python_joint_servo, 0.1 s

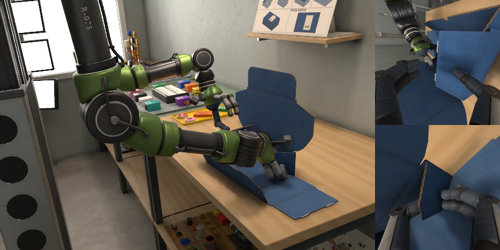R joints -5 -3 73 92 -37 49, 567 -94 822, 63 19 -75, -35 -80 -50, 1, tips 0 -4 131, 12 14 122, -12 14 126. L joints -2 -1 98 18 -92 -78, 481 55 935, 14 -84 -53, -6 52 -85, 60, tips 0 37 139, 12 -39 140, -12 -39 140. Torso joints 742. Base. Camera 41 -903 1301, 28 90 -33, 94 -33 -9
right.servo_j([-0.085, -0.060, 1.277, 1.610, -0.642, 0.856])
right.gripper.move(0.001)
right.move_thumb(0.000, -0.004, 0.131)
right.move_index(0.012, 0.014, 0.122)
right.move_middle(-0.012, 0.014, 0.126)
left.servo_j([-0.043, -0.018, 1.710, 0.306, -1.605, -1.356])
left.gripper.move(0.060)
left.move_thumb(0.000, 0.037, 0.139)
left.move_index(0.012, -0.039, 0.140)
left.move_middle(-0.012, -0.039, 0.140)
torso.move(0.742)
base.move(0.000, 0.000, 0.000)

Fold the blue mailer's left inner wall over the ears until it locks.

right.servo_j([-0.084, -0.049, 1.229, 1.662, -0.655, 0.805])
right.gripper.move(0.000)
right.move_thumb(0.000, 0.012, 0.119)
right.move_index(0.012, 0.012, 0.127)
right.move_middle(-0.012, 0.010, 0.126)
left.servo_j([-0.100, -0.099, 1.791, 0.247, -1.493, -1.281])
left.gripper.move(0.061)
left.move_thumb(0.000, 0.039, 0.138)
left.move_index(0.012, -0.039, 0.139)
torso.move(0.741)
base.move(0.000, 0.000, -0.001)
